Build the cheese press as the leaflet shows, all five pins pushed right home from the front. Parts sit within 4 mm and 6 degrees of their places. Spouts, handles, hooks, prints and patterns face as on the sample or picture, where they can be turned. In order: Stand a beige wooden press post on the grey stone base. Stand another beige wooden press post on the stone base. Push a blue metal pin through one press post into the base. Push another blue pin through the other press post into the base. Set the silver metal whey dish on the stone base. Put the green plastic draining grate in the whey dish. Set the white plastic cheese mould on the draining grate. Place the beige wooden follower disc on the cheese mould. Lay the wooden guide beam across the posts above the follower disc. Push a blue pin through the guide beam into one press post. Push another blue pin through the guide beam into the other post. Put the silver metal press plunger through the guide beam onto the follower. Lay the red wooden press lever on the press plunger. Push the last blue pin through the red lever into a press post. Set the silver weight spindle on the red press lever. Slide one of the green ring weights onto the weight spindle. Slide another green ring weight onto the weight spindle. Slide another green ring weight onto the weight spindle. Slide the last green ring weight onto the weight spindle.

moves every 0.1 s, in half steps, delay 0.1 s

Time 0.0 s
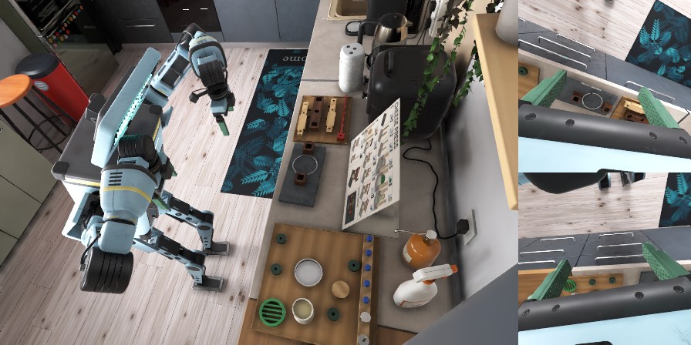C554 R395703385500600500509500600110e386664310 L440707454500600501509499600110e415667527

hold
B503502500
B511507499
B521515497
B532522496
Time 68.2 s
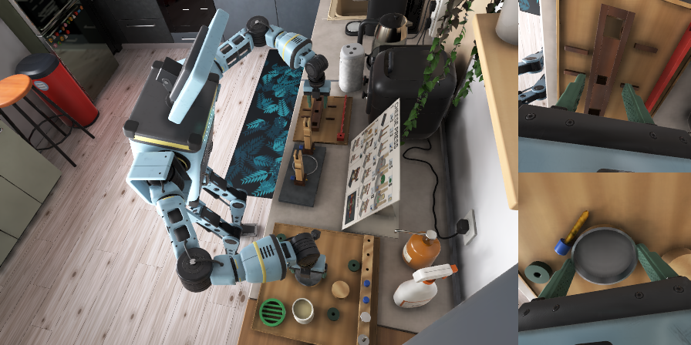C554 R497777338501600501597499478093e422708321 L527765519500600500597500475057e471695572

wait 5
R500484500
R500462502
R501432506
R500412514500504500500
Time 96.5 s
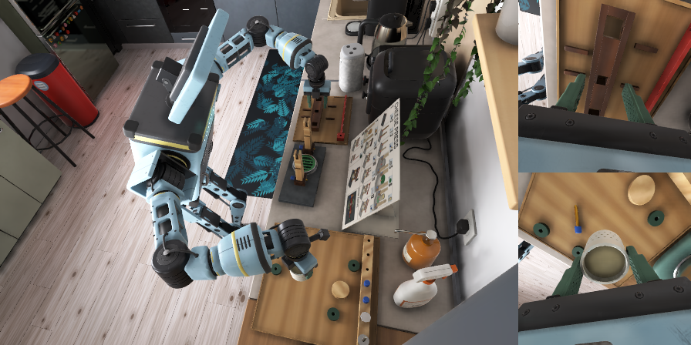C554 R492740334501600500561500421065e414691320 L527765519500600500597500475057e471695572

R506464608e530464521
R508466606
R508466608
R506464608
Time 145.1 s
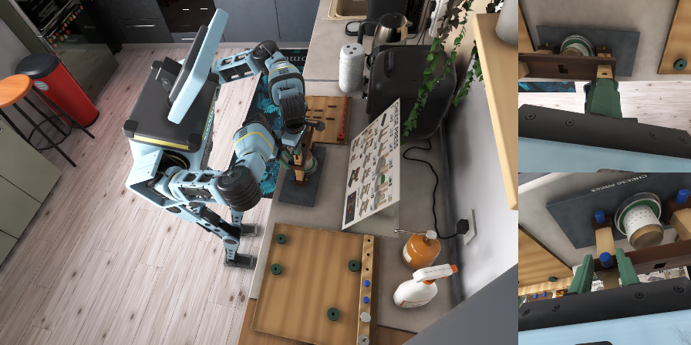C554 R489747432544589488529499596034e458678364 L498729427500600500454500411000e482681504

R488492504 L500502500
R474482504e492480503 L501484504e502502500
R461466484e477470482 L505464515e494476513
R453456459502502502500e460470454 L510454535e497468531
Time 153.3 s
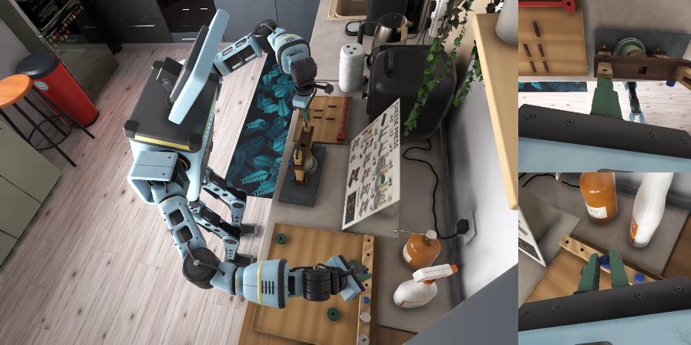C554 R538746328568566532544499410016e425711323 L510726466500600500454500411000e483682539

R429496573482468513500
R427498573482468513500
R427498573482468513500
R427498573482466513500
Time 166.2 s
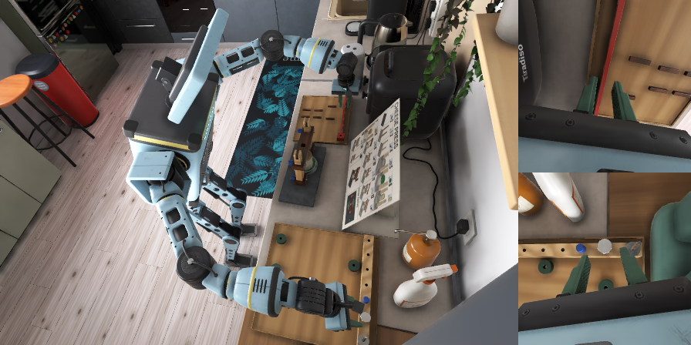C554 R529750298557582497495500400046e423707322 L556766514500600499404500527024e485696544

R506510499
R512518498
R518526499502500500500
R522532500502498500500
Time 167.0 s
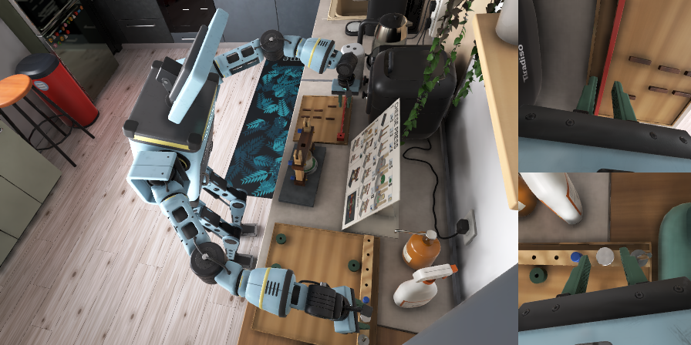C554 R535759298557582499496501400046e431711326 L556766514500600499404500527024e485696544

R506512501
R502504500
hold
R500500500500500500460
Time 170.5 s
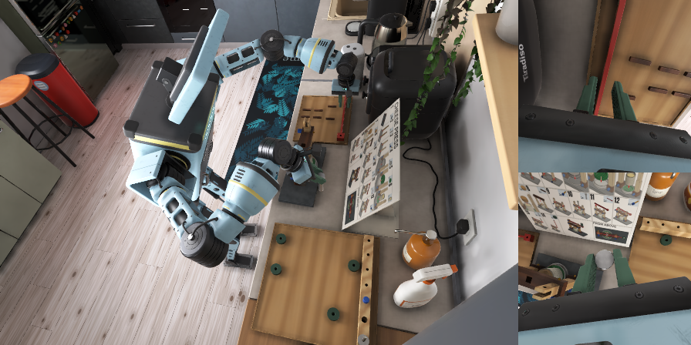C554 R514715395557582510517500401027e433688330 L556766514500600499404500527024e485696544

R478474609500494500500e547464551
R477480607502494500500e542462556
R478490609e545466561
R480502609500496500500e548472571
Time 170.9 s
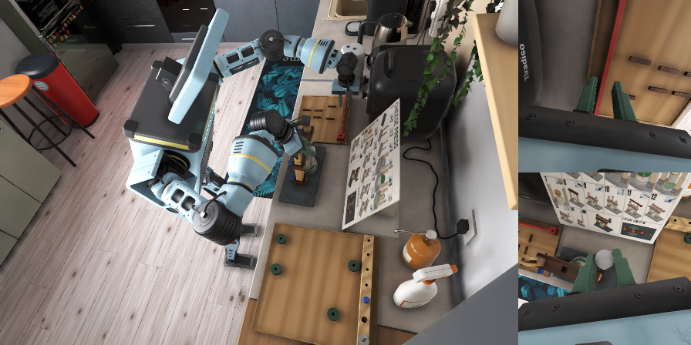C554 R509710418556582512521500402027e443681341 L556766514500600499404500527024e485695543

R484512608
R485526604
R487536593
R490544575
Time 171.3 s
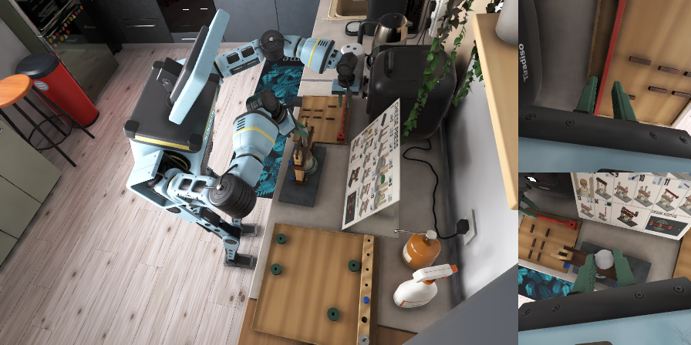C554 R505713439556582513522500403027e454676357 L556766514500600499404500527024e485696544

R493544542
R496538515
R498520500
R500508498
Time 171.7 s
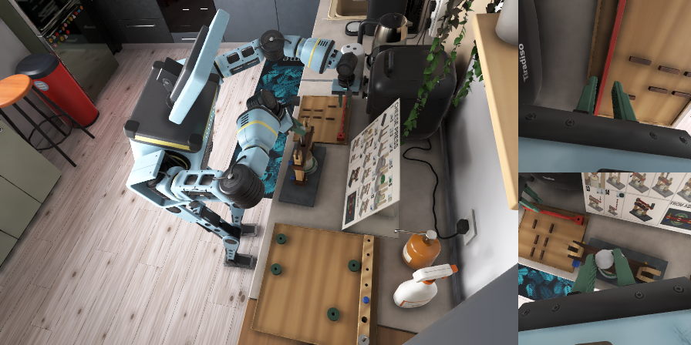C554 R504723449556582513522500403027e460679366 L556766514500600499404500527024e485696544

hold
hold
R500506500
R502512500
R502516502
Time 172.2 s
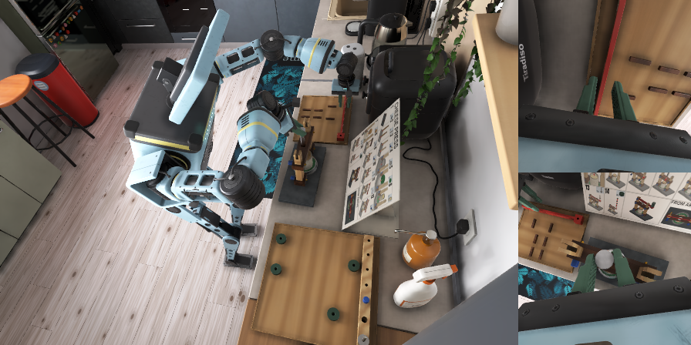C554 R504724449556582513522500403027e460680365 L556766514500600499404500527024e485696544

R500514502
R500508500e497496496
hold
R500498500
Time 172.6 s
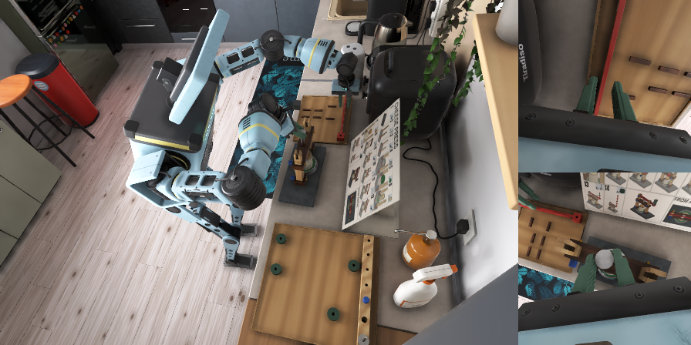C554 R504726449556582513523500403027e460681366 L556766514500600499404500527024e485696544

hold
R500502500
R500512500
R500526500
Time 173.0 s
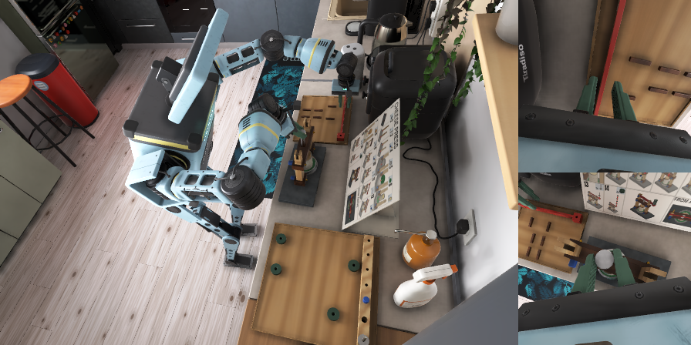C554 R504727449556582513522500403027e460680366 L556766514500600499404500527024e485696543

R500540500
R500546500
R500538500
R500526500
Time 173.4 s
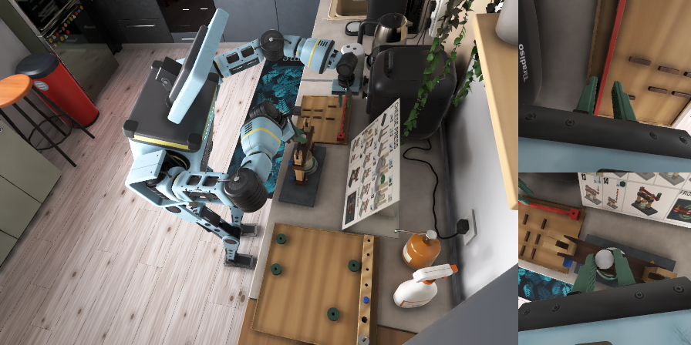C554 R504734449556582513522500403027e462685366 L556766514500600499404500527024e485696543

R500512500
hold
hold
R500502500500500500517
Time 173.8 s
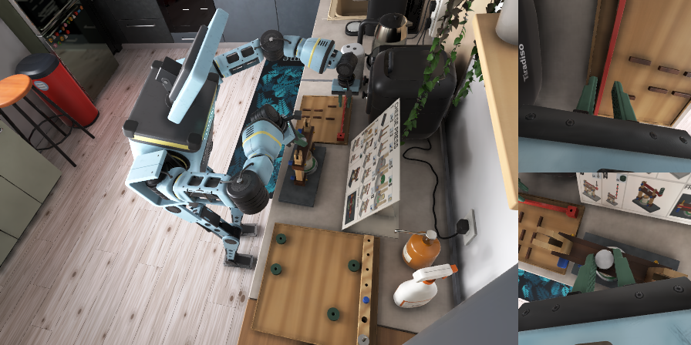C554 R504738449556582513522500403027e462687366 L556766514500600499404500527024e485695543

hold
hold
hold
hold
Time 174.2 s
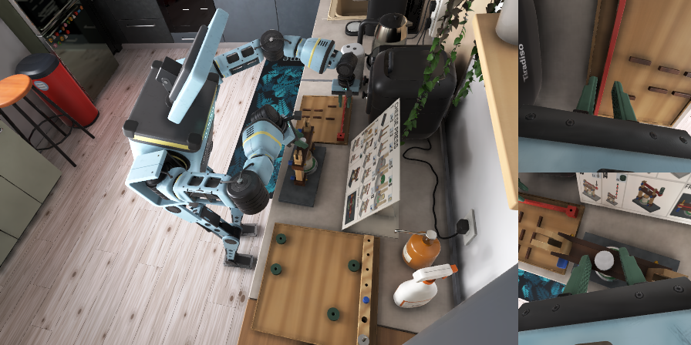C554 R504738449556582513522500403044e462687366 L556766514500600499404500527024e485696543

hold
L500514500
L500530498500498500500
R500500500 L498540498
L500538500
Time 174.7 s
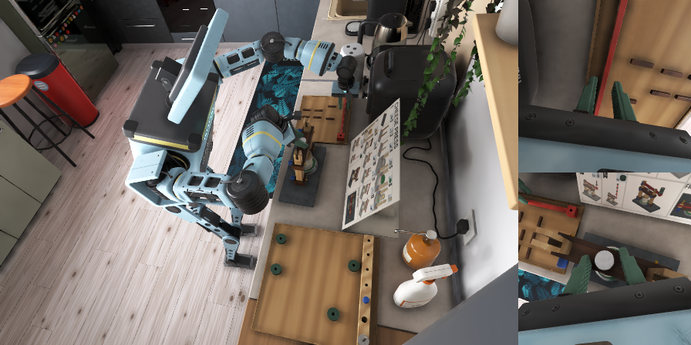C554 R504738449556582513522500403044e462687366 L556770514500600499403500526024e486697543

L500534500
L498528500
L500516500
hold
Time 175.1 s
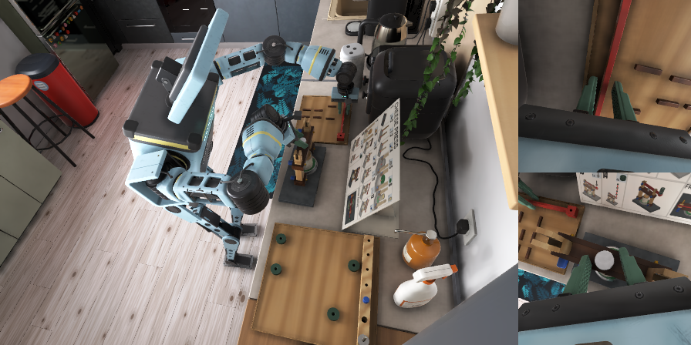C554 R504738449556582513522500403044e462687366 L555777514500600499403500526024e486701543

hold
L500498500500500500476
hold
L500500500
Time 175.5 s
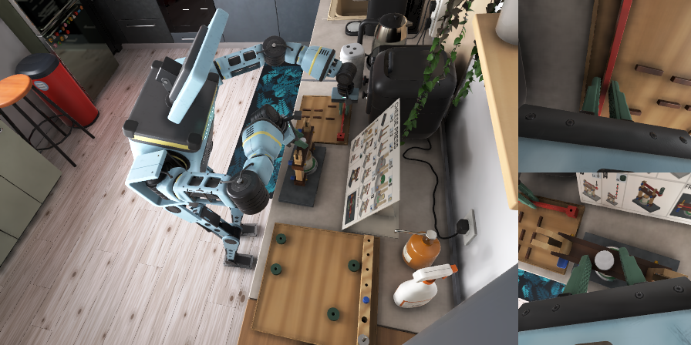C554 R504738449556582513522500403044e462687366 L556777514500600499403500526008e486702543

hold
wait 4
R491484497 L500484500
R483466495 L500460500
R480434491 L500426498500502500500
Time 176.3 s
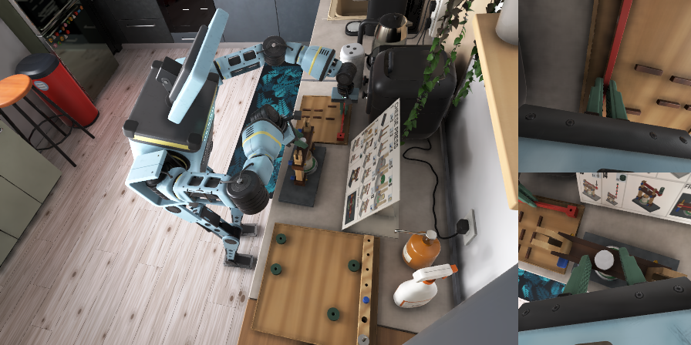C554 R503737449556582513522500403044e462686365 L556776514500600499403500526007e486701543

R479416483e475450484 L495404497500508500500
R476428453 L487402496500524500500
R472456418 L481416495500538500500
R472480395 L478440491500546500500e488462514
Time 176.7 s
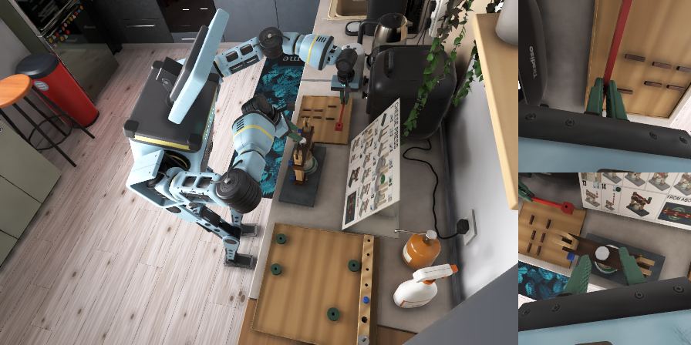C554 R499722444556582513523500403044e456678360 L554758514500600499406500534007e484692546

R479496388502500500490 L476462490500550500500
R493506388 L476474492500550500500
R508512389500500498500 L477476494500550500500
R521518393499500494500e425536429 L477474494500550500500
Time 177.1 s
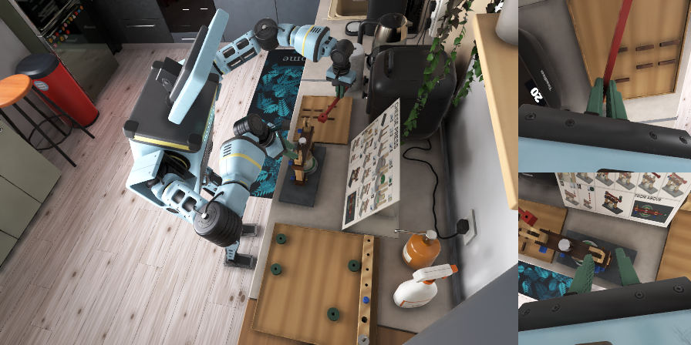C554 R495720420557581514523501403034e442683339 L549748512500600499424500565007e481686550

R531524393501502494500 L475474494500550500500
R535526393501502494500 L474474492500552500500e490484514
R537526392501500494500 L476474492500552500500e488482512
R537528394501500494500 L477476494500550502500e488486512
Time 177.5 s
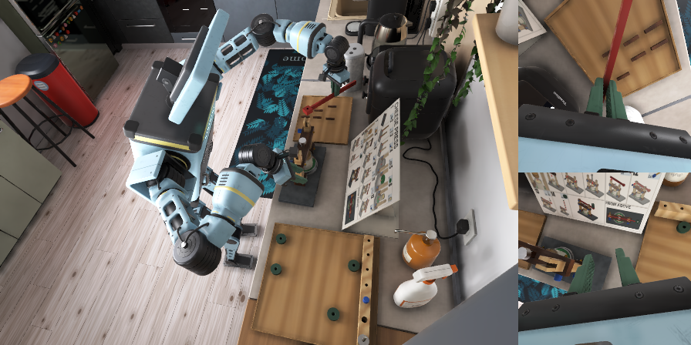C554 R501724398560579514522500402034e426692325 L544743511500600500454500589007e479683554

R535528397501500492500 L477476494500550502500
R535532395501502492500 L477478494498550500500
R535530395501502494500 L476474492498550500500
R535532397501500494500 L476476492498550502500
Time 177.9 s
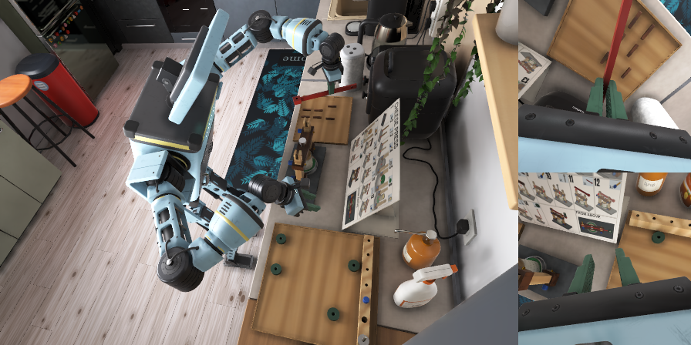C554 R509730375564575515522500402034e414700319 L539737509500600500490500600007e477681556

R535534397501500494500 L478478491497550505500e496492503
R533536397501500494500 L478480491497550505500
R534538399501500492500 L478480491497550505500
R532540401501502492500 L478482491495550507500
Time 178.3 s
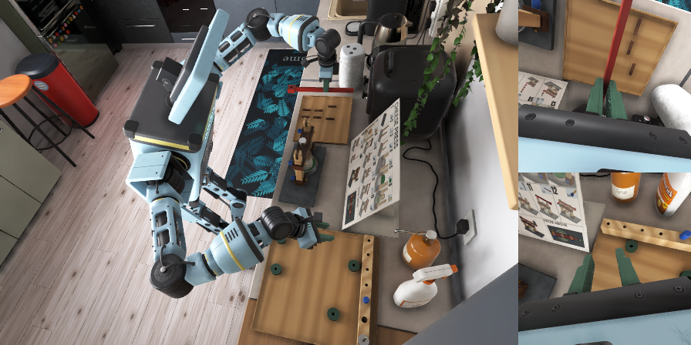C554 R516737355567572516522501402034e408704317 L535733508497600498523502597007e475679558

R532540401501502494500e506506501 L478484491495550507500
R534540399499500494500 L478486491495550509500
R534538401499500492500 L478486491496550511500
R532542401501500494500 L480488491494550511500e506498489
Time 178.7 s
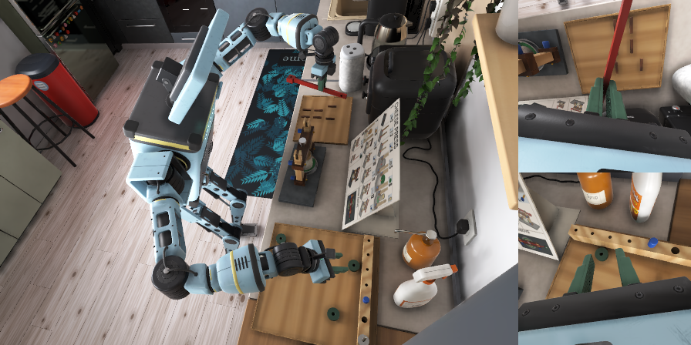C554 R525746331571568516522500402034e408707317 L529729506491600497561508579007e475680559

R531536410501500494500 L480488491493548509500
R523528431 L481486493493548509500
R515518455499500496500 L481488493494548511500
R509506478 L481486493494548511500
